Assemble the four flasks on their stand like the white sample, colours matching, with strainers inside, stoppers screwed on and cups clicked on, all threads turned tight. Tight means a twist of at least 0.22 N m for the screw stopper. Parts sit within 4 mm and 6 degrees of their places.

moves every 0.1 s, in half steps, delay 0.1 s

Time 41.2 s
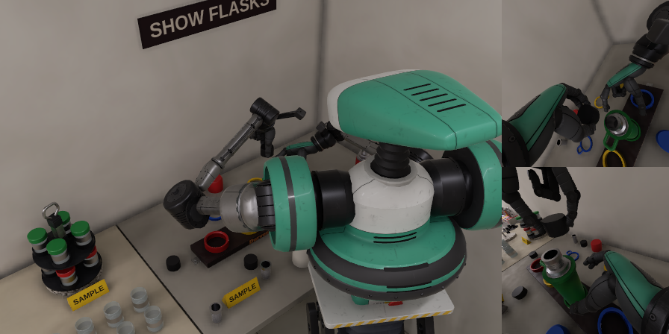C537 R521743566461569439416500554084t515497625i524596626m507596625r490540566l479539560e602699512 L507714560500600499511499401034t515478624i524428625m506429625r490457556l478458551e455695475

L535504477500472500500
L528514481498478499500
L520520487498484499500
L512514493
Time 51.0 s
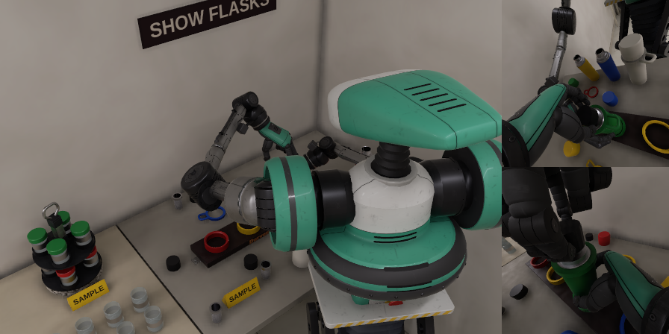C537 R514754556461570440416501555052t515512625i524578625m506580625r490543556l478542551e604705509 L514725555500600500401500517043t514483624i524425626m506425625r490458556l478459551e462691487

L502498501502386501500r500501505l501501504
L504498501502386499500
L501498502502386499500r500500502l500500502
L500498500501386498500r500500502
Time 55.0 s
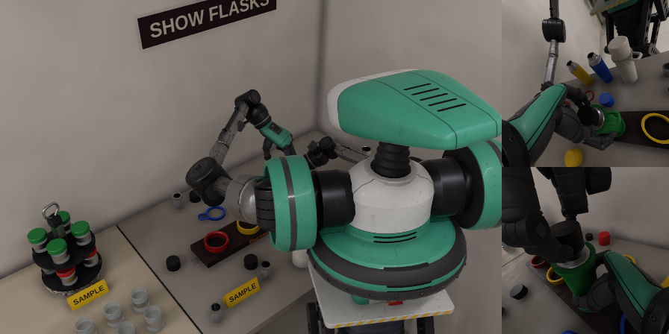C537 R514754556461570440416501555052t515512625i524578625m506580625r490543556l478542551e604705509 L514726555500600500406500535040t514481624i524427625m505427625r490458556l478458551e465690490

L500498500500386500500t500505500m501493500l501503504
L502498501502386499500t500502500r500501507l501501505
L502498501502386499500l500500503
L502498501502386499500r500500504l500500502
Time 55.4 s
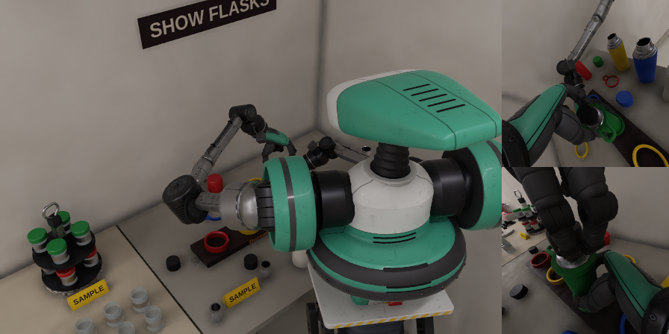C537 R514754556461570440416501555052t515512625i524578625m506580625r490543556l478542551e604705509 L514726555499600499409499458053t515487624i524420625m506419625r490460561l479461555e453692475

L502498501502386499500r500500502l500500502
L502498501500386500500r500500502
L499500502500386500500t500497500i500503500m500503500l501500502
L499498502502386501500t500495500i500505500m500505500
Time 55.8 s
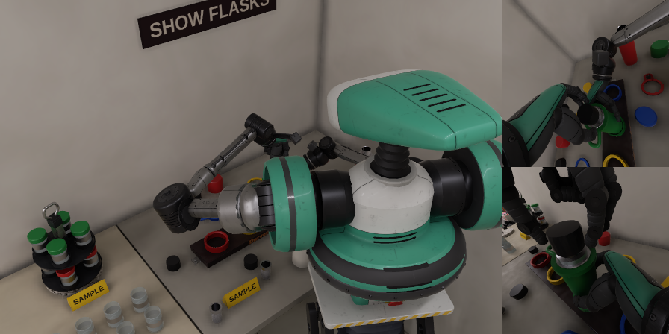C537 R514754556461570440416501555052t515512625i524578625m506580625r490543556l478542551e604705509 L514725555500600499478499403053t515487624i524420625m506419625r490460566l478461558e452694472

L499498502502392501500t500495500m500505500
L502498501499422502500t500496500i500505500m500505500l500500501
L502500501499458502500t500496500i500505500m500505500
L500500500499484502500t500496500i500505500m500505500
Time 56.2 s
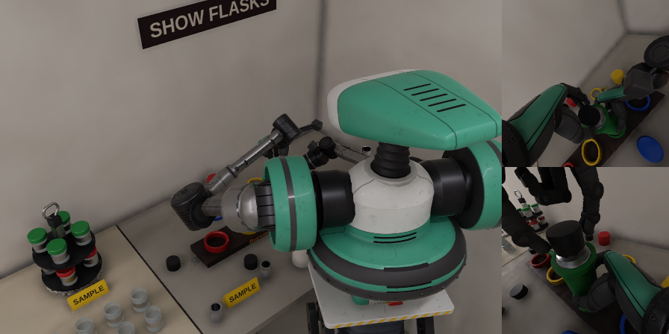C537 R514754556461570440416501555052t515512625i524578625m506580625r490543556l478542551e604705509 L514725555500600500541500409042t515482624i524426625m506425625r490460566l479461559e460699479

L498500499t500496500i500505500m500505500
Lt500501500i499500500m500505500
L500500500498504499500t501496499i499502499m500502499
L500500500498512499500t501486498i499506499m500505498r500500498l500500498
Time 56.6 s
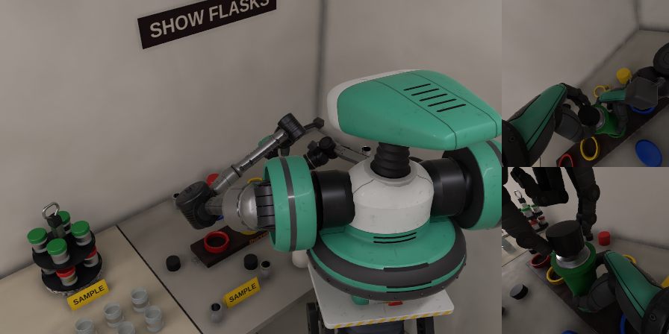C537 R514754556461570440416501555052t515512625i524578625m506580625r490543556l478542551e604705509 L514725555500600500544500410038t515482625i524428625m506429626r490460566l479461560e461699480

L500500500500526500500t502478495i499510498m500508497r500500497l501500497e479486486
L501500498500560500500t501483497i499508499m500506498
L501500498500594500500t500482496i499510498m499508498r500500497l501499497
L501500498500612500500t500481495m499510497r500500497
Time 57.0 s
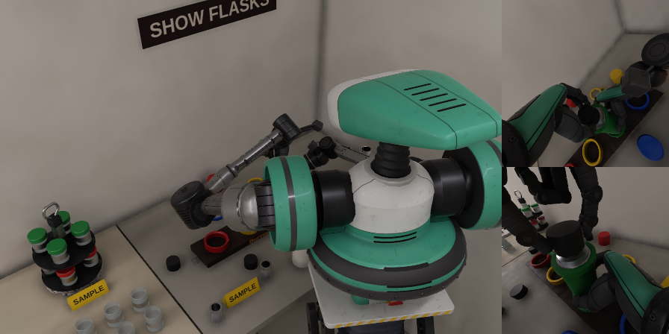C537 R514754556461570440416501555052t515512625i524578625m506580625r490543556l478542551e604705509 L514725555500600499515499401036t516479624i524429625m507429625r490460563l479461557e454695474

L501502498500614500500t500478495i499512498m500511497l500500498
L501502498501614498500t501477494i499513497r500500497l500500498
L501500498499614498500l500500498
L500500500499614498500r500499497l500499498
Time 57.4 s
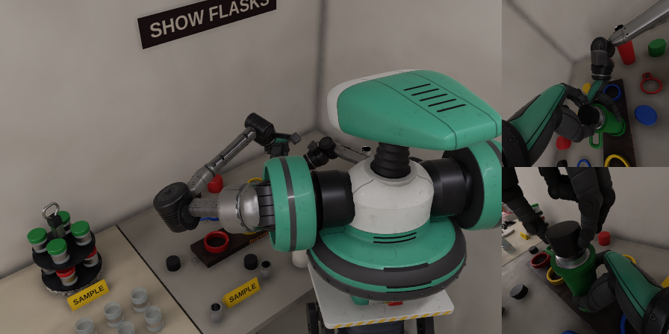C537 R514754556461570440416500555052t515512625i524578625m506580625r490543556l478542551e604705509 L514725555499600500439500421035t515479624i524429625m507429625r490460560l479460554e449691471

L500500500499616498500
L500500500501616498500
L500500500500614500500i498512497m499511496r500499498l500499498
L502500499500614500500
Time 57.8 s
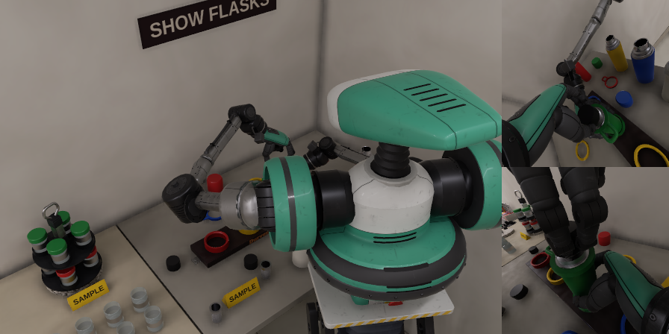C537 R514754556461570440416500555052t515512625i524578625m506580625r490543556l478542551e604705508 L514726555500600500402500480035t515479624i525429625m507429625r490459558l478459553e455691479

L502500499500606500500
L500500500500568500500r499498499
L498500499499528502500
hold
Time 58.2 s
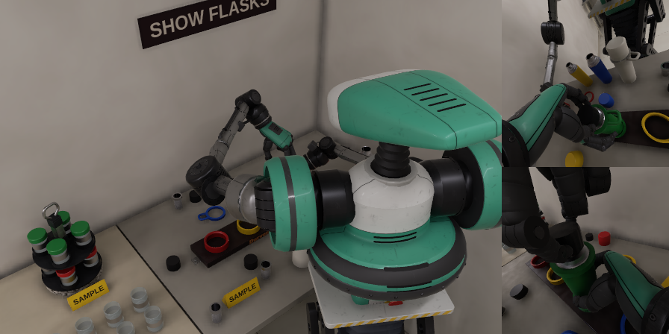C537 R514754556461570440416500555052t515512625i524578625m506580625r490543556l478542551e604705508 L514726555501600500412501547035t515479624i524429625m506429625r490458556l478458551e468688493

L499498498
Lt501483496i499509498m500508497
L500500500500498500500t500494499i500503499m500503499
L500500500500496500500t500501500i500499500m500499500
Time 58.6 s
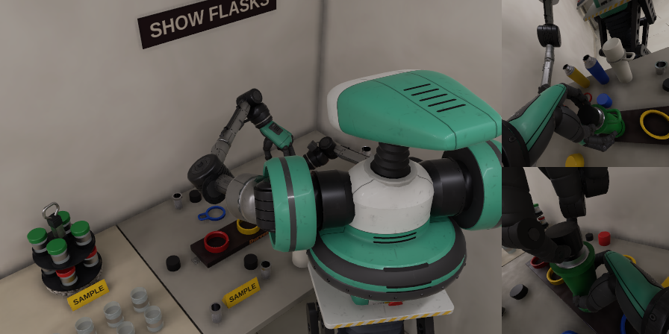C537 R514754556461570440416501555052t515512625i524578625m506580625r490543556l478542551e604705509 L514726555500600500413500549035t514479624i524429625m506429625r490457556l478458551e468688493

L500500500500494500500t500501500i500498500m500499500
L500500500500488500500t501501500i500498500m500498500
L500500500500452500500t501502500i500497500m500498500e463508467
L500500500500412500500t501505500i500494500m500494500r500501501l500501501
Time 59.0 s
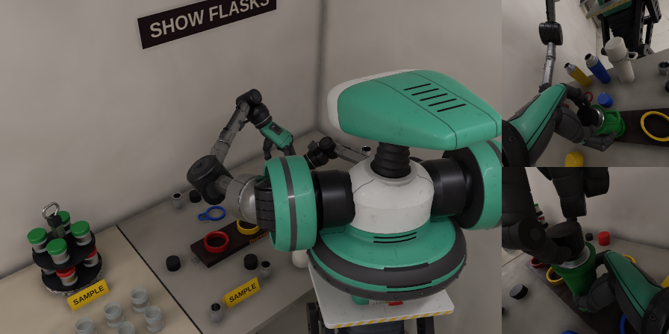C537 R514754556461570440416501555052t515512625i524578625m506580625r490543556l478542551e604705509 L514726555500600500411500545039t514481624i524428625m506427625r490457556l478458551e467689492

L498500499500390500500t500506500i500493500m500493500r500501502
L498498499502386501500r500502506l501502505
L500498500502386499500t500502500r500501504l501501504
L502500501502386499500r500501507l501501506
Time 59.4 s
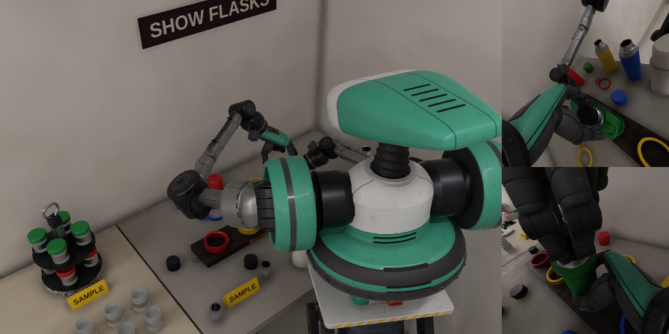C537 R514754556461570440416501555052t515512625i524578625m506580625r490543556l478542551e604706509 L514726555499600499403499477051t514487624i524421625m506420625r490459558l478460553e455691479

L502500501501388498500
L502498501501390498500t500497500i499502500m500502500r500501504l500501504
L502498501502390501500t500494500i499505500m500505500
L500500500502392501500
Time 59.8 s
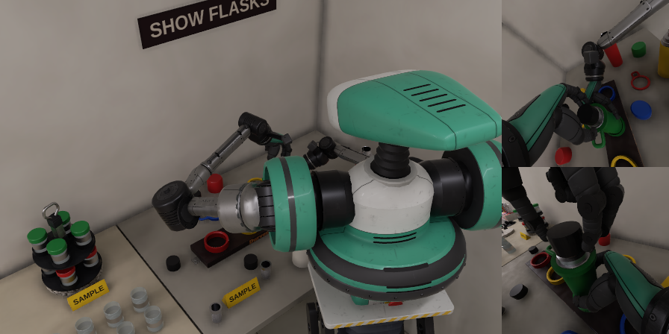C537 R514754556461570440416501555052t515512625i524578625m506580625r490543556l478542551e604705509 L514726555500600499457499410051t515486624i524421625m506420625r490460565l478461559e449692470

L501498502502418501500t500495500i500505500m500505500
L501498502500454500500t500496500i500505500m501505500
L500500500499482502500t500496500i500505500m501505500
Lt500496500i500505500m500505500
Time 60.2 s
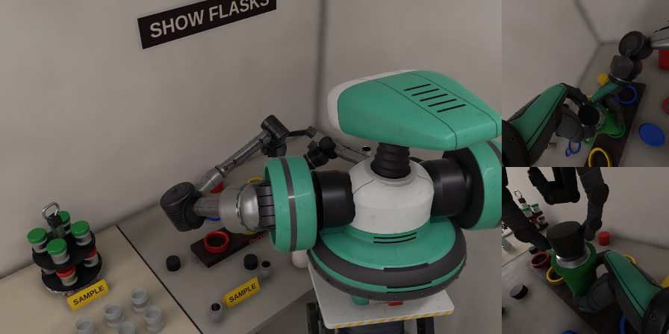C537 R514754556461570440416501555052t515512625i524578625m506580625r490543556l478542551e604705509 L514725555500600500503500400040t515481624i523426625m506426625r490460566l478461560e453695473

Li500501500m500501500
L500502500498502499500t501488498i499505499m499505498r500499498l501499498
L500502500498512499500t502479495i499509498m500509497r500500497
L500500500500526500500t502477494i499511497m500510496l501499497e485486488
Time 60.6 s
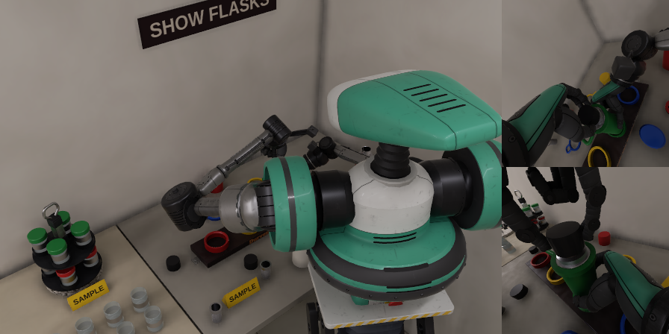C537 R514754556461570440416501555052t515512625i524578625m506580625r490543556l478542551e604706509 L514726555500600500504500400036t515479624i523428625m506428625r490460565l479461559e453694474

L501502498500558500500t502477494i499513497m500512496r500500497
L501502498498590499500r500500497l501500498
L501502498498608499500l500500498
L500502500501610498500r500500497l500500498
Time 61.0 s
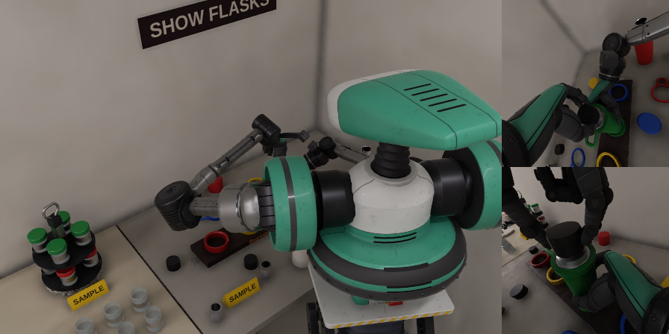C537 R514754556461570440416501555052t515512625i524578625m506580625r490543556l478542551e604705509 L514726555499600499467499406035t515478624i524429625m506428625r490460562l479460556e449691471

L500502500501610498500
L500500500501614498500r500499497l500499498
L501500498498616499500
L501500498500614500500
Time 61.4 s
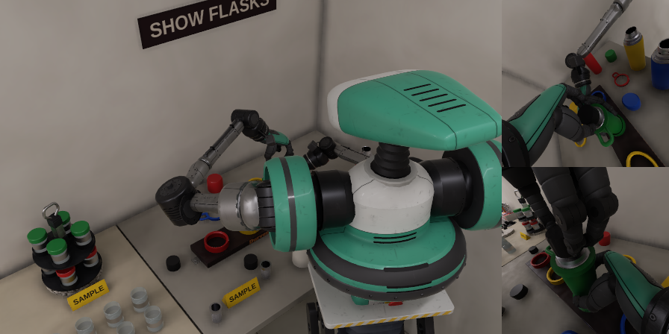C537 R514754556461570440416500555052t515512625i524578625m506580625r490543556l478542551e604706509 L514726555500600500410500456035t515478624i524429625m506429625r490460559l478460554e452690475

L500500500500614500500r500499498l500499498
L500500500500612500500
L502500499500578500500
L500500500500534500500t501477494r500498499
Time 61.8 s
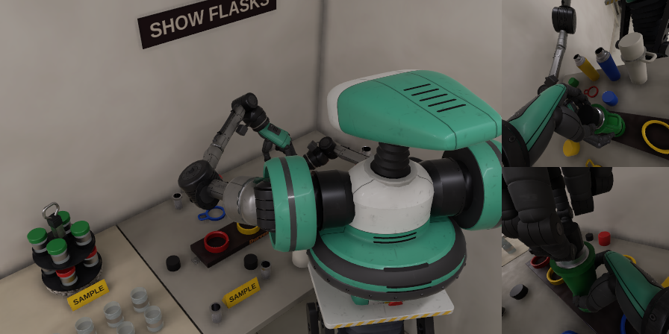C537 R514754556461570440416501555052t515512625i524578625m506580625r490543556l478542551e604706509 L514726555500600500406500535035t515478624i524429625m506429625r490459556l478459552e465689490

hold
hold
L501500498500498500500t502480495i499510498m500509498
L500500500500496500500t501491498i499504499m500504499
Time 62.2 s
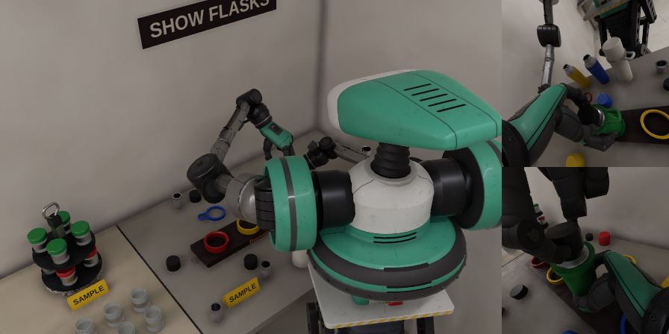C537 R514754556461570440416501555052t515512625i524578625m506580625r490543556l478542551e604706509 L514726555500600500413500549035t515479624i524429625m506429625r490457556l478458551e468688493

L500500500500494500500t500501500i500499500m500500499
L500500500500488500500t500501500i500499500m500499500
L500500500499452502500t501501500i500498500m500498500e465506468
L500500500499412502500t501501500i500498500m500498500
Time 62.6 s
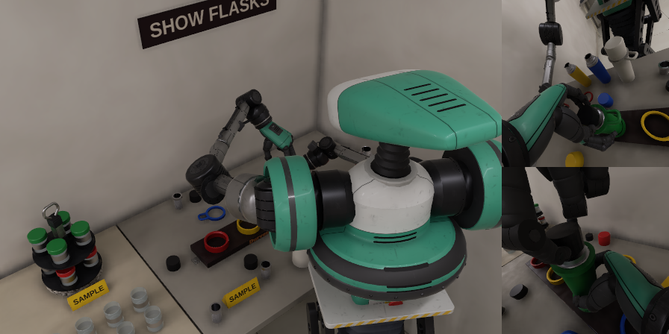C537 R514754556461570440416501555052t515512625i524578625m506580625r490543556l478542551e604705509 L514726555500600500411500545038t514481624i524428625m506427625r490457556l478458551e467688492

L499500498500390500500t501504500i500495500m500496500r500501501
L498500499501386498500t501507500i500493500m500493500r500502503l500500503
L500498500501386498500t500506500r500503504l500501504
L501498502502386499500t500503500r500501506l501502506
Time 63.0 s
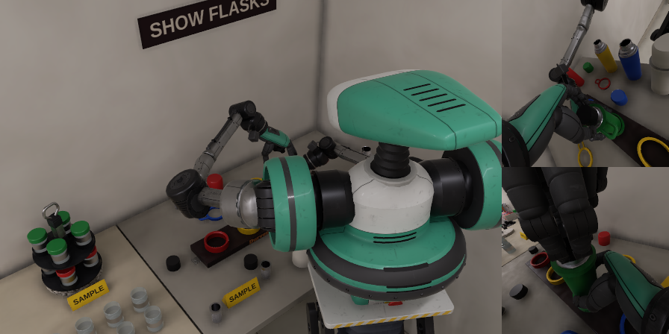C537 R514754556461570440416501555052t515512625i524578625m506580625r490543556l478542551e604705509 L514726555499600499406499467049t515486624i524422625m506421625r490458558l478459553e452690475

L502498501502388499500r500501504
L502500501502390499500t500496500i500502500m500502500r500500506l501501504
L500500500502390501500t500494500i500505500m500505500
L502498501500390500500
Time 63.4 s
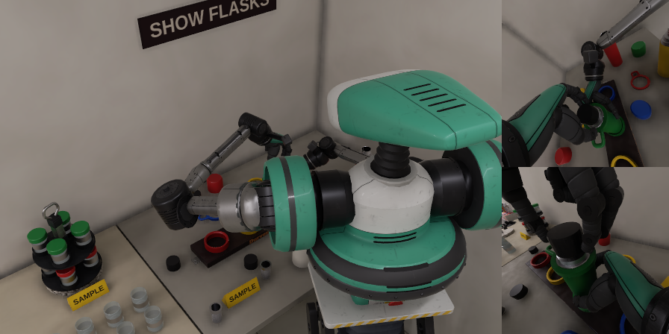C537 R514754556461570440416501555052t515512625i524578625m506580625r490543556l478542551e604705509 L514726555500600500448499414052t515487624i524420625m506419625r490460563l479461558e448690470

L501498502500398500500t500495500i500505500m500505500l500500501e531520538
L499498502502412501500t500496500i500505500m500505500
L500500500501446502500t500496500i500505500m500505500
Lt500499500i499500500m500505500
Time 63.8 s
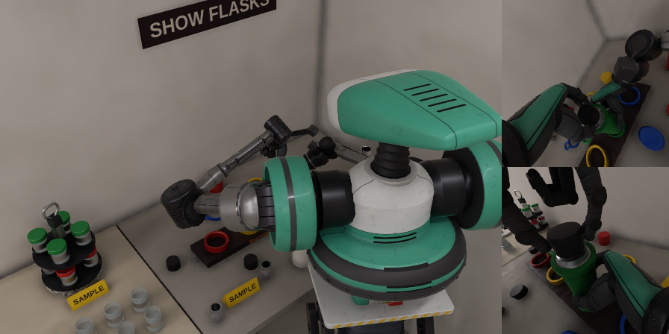C537 R514754556461570440416501555052t515512625i524578625m506580625r490543556l478542551e604705509 L514726555501600500517500401039t515481624i524426625m506426625r490460566l479461560e454694475

Lt501501500i500499500m500505500
L498500499t502489498i499506499m500504499r500500499l500500499
L500500500498500499500t502476494i499513498m499509497r500500497l500500497
L500500500498504499500l501500497
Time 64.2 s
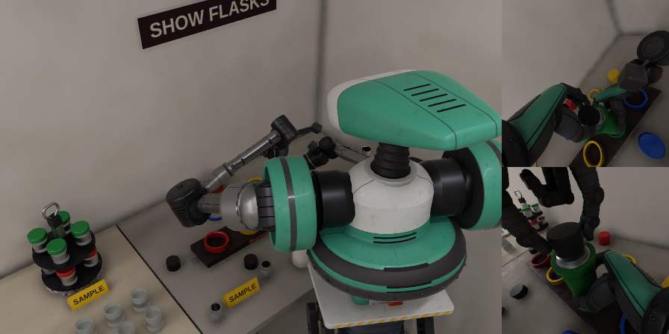C537 R514754556461570440416501555052t515512625i524578625m506580625r490543556l478542551e604705509 L514726555500600500526500403037t515480624i524427625m507429625r490460566l478461560e456695477

L500500500500530500500r500500497
L501500498500560500500t502476494i499512497m500510497r500500497l501499498
L501500498500588500500t502475493i499514497m500511496l501500498
L501500498498606499500t503472491i498515496m500513495r500500497l500500498
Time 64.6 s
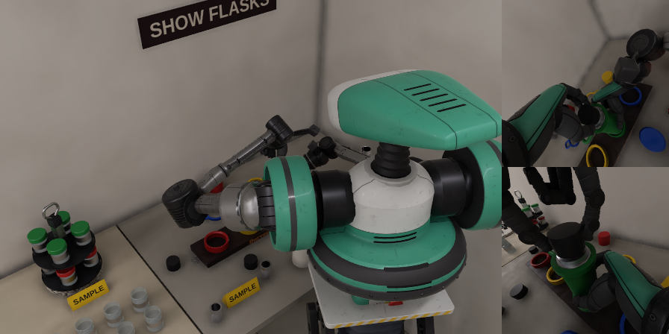C537 R514754556461570440416501555052t515512625i524578625m506580625r490543556l478542551e604705509 L514726555500600500505500400034t515478624i524428626m506430625r490460562l479460556e453693474

L501500498498612499500t503469489i498517495m500514494r500500497l500500498
L500500500501610498500t503468489l500500498
L502500501501610498500r500499497l500499498
L502500499499610498500t500468489i498518495l500499498
